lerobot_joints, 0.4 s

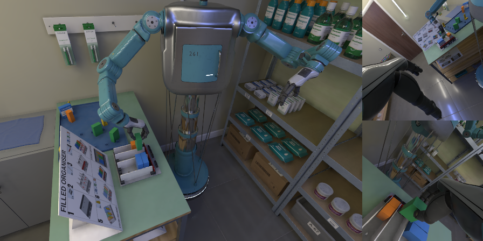R joints 15 47 -22 83 86 -88 -99, 333 -331 173, 0 1 -100, -27 96 1, 21, tips 14 28 124, 21 65 125, 4 65 126. L joints 30 58 -9 106 92 -90 -37, 400 330 422, 0 0 -100, -42 91 0, 96, tips 15 12 123, 21 -106 124, 4 -106 125. Torso joints 568. Base. Camera 1044 -264 857, -76 15 -63, 14 99 6
{"right_j1.pos": 15.0, "right_j2.pos": 47.0, "right_j3.pos": -22.4, "right_j4.pos": 82.8, "right_j5.pos": 86.5, "right_j6.pos": -88.1, "right_j7.pos": -99.0, "right_grip.pos": 22, "right_thumb_x.pos": 14.2, "right_thumb_y.pos": 28.5, "right_thumb_z.pos": 124.0, "right_index_x.pos": 20.9, "right_index_y.pos": 64.8, "right_index_z.pos": 125.0, "right_middle_x.pos": 3.6, "right_middle_y.pos": 64.8, "right_middle_z.pos": 125.5, "left_j1.pos": 29.8, "left_j2.pos": 58.4, "left_j3.pos": -8.7, "left_j4.pos": 106.2, "left_j5.pos": 92.2, "left_j6.pos": -90.2, "left_j7.pos": -37.4, "left_grip.pos": 100, "left_thumb_x.pos": 15.2, "left_thumb_y.pos": 12.0, "left_thumb_z.pos": 123.1, "left_index_x.pos": 21.2, "left_index_y.pos": -105.7, "left_index_z.pos": 124.2, "left_middle_x.pos": 4.1, "left_middle_y.pos": -106.2, "left_middle_z.pos": 125.3, "t1.pos": 568.1, "forward.pos": 0.0, "left.pos": 0.0, "turn_left.pos": 0.0}

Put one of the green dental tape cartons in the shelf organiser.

{"right_j1.pos": 16.2, "right_j2.pos": 41.2, "right_j3.pos": -25.0, "right_j4.pos": 69.6, "right_j5.pos": 83.9, "right_j6.pos": -84.4, "right_j7.pos": -110.3, "right_grip.pos": 7, "right_thumb_x.pos": 14.5, "right_thumb_y.pos": 38.8, "right_thumb_z.pos": 121.2, "right_index_x.pos": 20.6, "right_index_y.pos": 58.4, "right_index_z.pos": 123.3, "right_middle_x.pos": 4.2, "right_middle_y.pos": 61.5, "right_middle_z.pos": 124.3, "left_j1.pos": 29.8, "left_j2.pos": 58.4, "left_j3.pos": -8.7, "left_j4.pos": 106.2, "left_j5.pos": 92.2, "left_j6.pos": -90.2, "left_j7.pos": -37.5, "left_grip.pos": 100, "left_thumb_x.pos": 15.1, "left_thumb_y.pos": 11.9, "left_thumb_z.pos": 123.1, "left_index_x.pos": 21.2, "left_index_y.pos": -105.6, "left_index_z.pos": 124.3, "left_middle_x.pos": 4.1, "left_middle_y.pos": -106.1, "left_middle_z.pos": 125.3, "t1.pos": 568.0, "forward.pos": 0.0, "left.pos": 0.0, "turn_left.pos": 0.0}
